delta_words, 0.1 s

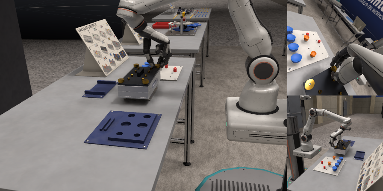R 47 362 1329, 0 100 1, 93 0 36, 18, tips 16 47 175, 36 84 177, 9 89 178, -15 61 79, -31 59 72. Base. Camera 468, -1 37 93, 100 4 0

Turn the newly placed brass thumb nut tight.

R down 1 near 1 tipaway 0 open 11t503492501i500508500m500506499r500499502l500499502 B500500500
